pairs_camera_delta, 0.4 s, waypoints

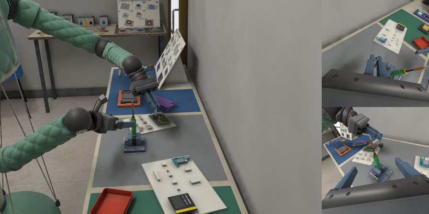R -154 50 1332, 57 2 82, 79 24 -56, 110. L -23 -5 1430, 48 82 -31, -80 26 -54, 9. Base. Camera 743, -2 -91 -42

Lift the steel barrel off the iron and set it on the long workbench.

R: position x=+0 y=+0 z=+0 rotation rx=-0.1 ry=+0.0 rz=+0.0 | L: position x=+16 y=+66 z=+41 rotation rx=+0.0 ry=-0.3 rz=-0.6 grip=-9 | base forward=+0 left=+0 turn_left=+0.0
